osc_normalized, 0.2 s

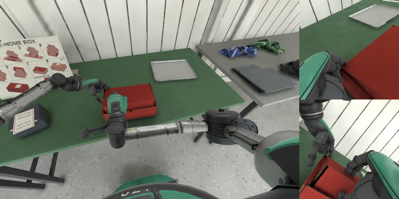R 469 66 121, 59 2 -81, 81 0 59, 39, tips 15 19 124, 24 73 126, 6 74 125, -10 41 61, -22 40 55. L 582 133 77, -22 -45 -87, -90 44 -1, 61, tips 15 5 124, 15 -98 125, 6 -43 74, -10 -40 66, -21 -39 60. Base. Head -11 46. Camera 113 -16 559, 62 -14 -77, -20 -98 2

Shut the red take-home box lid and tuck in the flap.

[-0.006, 0.003, -0.004, -0.002, 0.049, 0.002, 0.47, -0.005, -0.037, 0.007, 0.002, 0.014, 0.003, 0.001, 0.011, 0.002, 0.002, -0.007, 0.003, 0.000, 0.000, 0.000, 0.000, 0.000, 0.000, 0.000, 0.000, 0.000, -0.20, 0.000, 0.000, 0.000, 0.000, 0.000, 0.000, 0.000, 0.000, 0.000, 0.000, 0.000, 0.000, 0.000, 0.000, 0.000, 0.000, 0.000, 0.000, 0.000, 0.000]
